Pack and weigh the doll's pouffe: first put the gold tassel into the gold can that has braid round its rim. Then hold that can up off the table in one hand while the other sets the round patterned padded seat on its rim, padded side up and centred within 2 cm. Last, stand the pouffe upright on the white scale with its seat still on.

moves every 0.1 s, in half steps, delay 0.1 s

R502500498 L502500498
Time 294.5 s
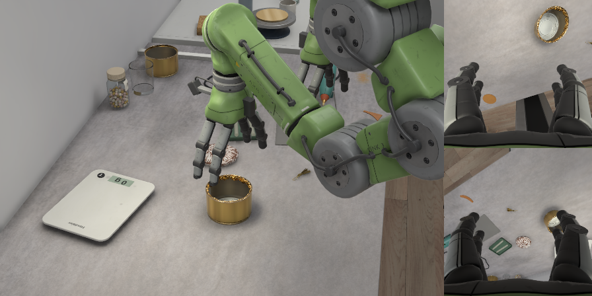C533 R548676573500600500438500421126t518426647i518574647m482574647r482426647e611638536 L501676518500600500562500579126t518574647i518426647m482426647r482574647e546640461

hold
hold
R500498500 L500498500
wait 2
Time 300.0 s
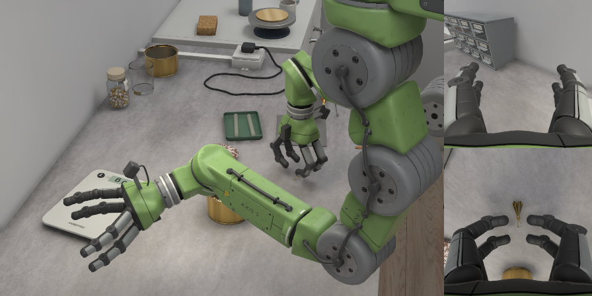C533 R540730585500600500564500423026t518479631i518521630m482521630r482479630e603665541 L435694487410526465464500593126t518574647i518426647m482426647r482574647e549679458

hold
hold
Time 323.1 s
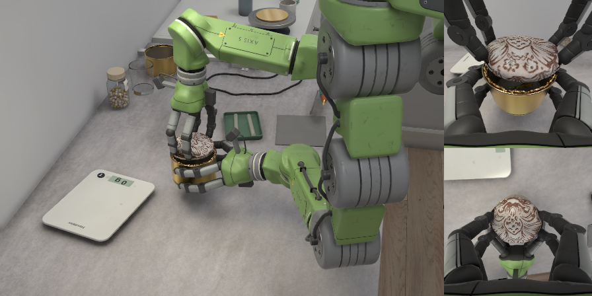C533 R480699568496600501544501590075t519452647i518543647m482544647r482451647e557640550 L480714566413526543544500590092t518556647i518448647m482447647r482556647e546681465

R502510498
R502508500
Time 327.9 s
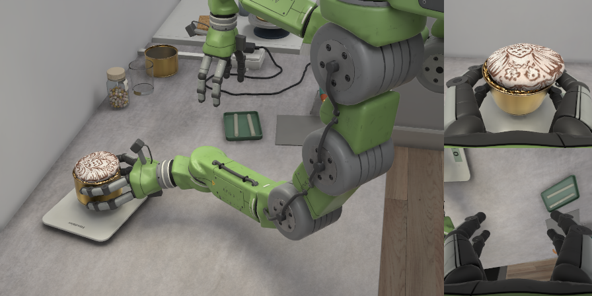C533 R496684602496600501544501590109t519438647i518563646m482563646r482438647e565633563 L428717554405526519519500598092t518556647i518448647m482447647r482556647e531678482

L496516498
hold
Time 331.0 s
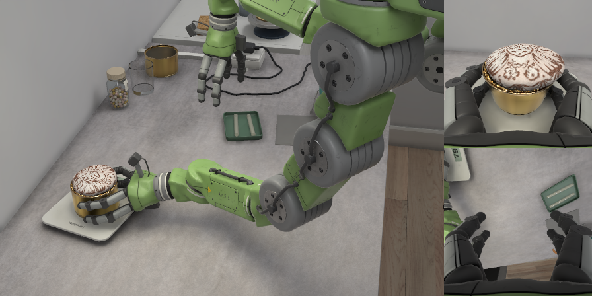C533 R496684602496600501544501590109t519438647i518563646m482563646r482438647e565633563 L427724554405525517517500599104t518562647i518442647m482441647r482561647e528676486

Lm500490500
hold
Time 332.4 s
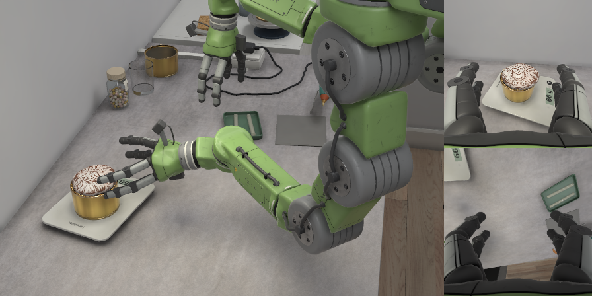C533 R496684602496600501544501590109t519438647i518563646m482563646r482438647e565633563 L443701551405526517518500598126t518574647i518426646m482426647r482574646e539679474

L534442493
L520462497
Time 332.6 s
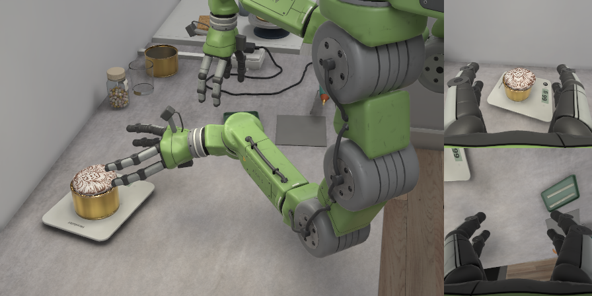C533 R496684602496600501544501590109t519438647i518563646m482563646r482438647e565633563 L447694550405526517518500598126t518574647i518426646m482426647r482574646e541678471

L510482498
hold
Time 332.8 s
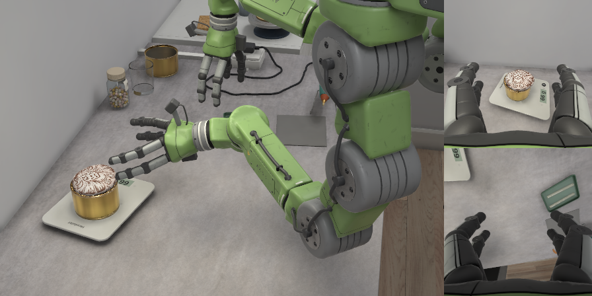C533 R496684602496600501544501590109t519438647i518563646m482563646r482438647e565633563 L449690550405526517518500598126t518574647i518426646m482426647r482574646e542678470

hold
L500498498
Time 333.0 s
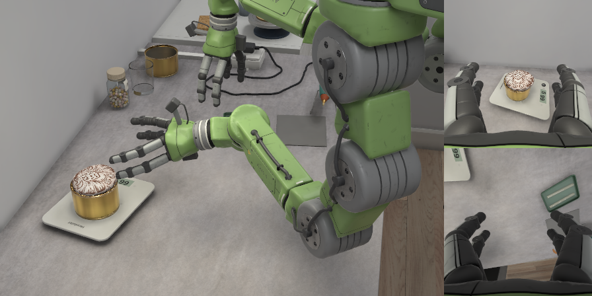C533 R496684602496600501544501590109t519438647i518563646m482563646r482438647e565633563 L449690550405526517517500598126t518574647i518426646m482426647r482574646e542678470

hold
hold
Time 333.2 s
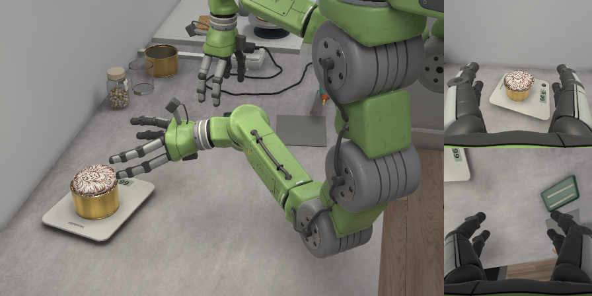C533 R496684602496600501544501590109t519438647i518563646m482563646r482438647e565633563 L449690550405526517517500598126t518574647i518426646m482426647r482574646e542678470

hold
hold
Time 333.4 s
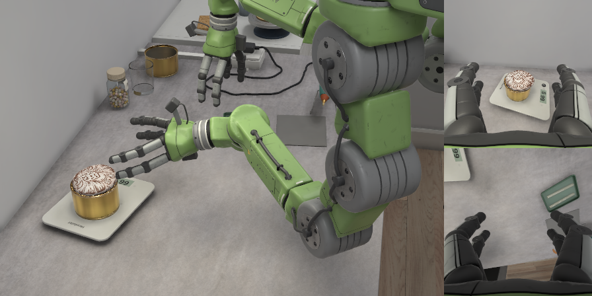C533 R496684602496600501544501590109t519438647i518563646m482563646r482438647e565633563 L449690550405526517517500598126t518574647i518426646m482426647r482574646e542678470

hold
hold
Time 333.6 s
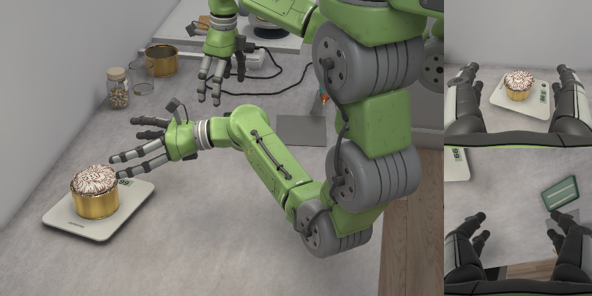C533 R496684602496600501544501590109t519438647i518563646m482563646r482438647e565633563 L449690550405526517517500598126t518574647i518426646m482426647r482574646e542678470

done
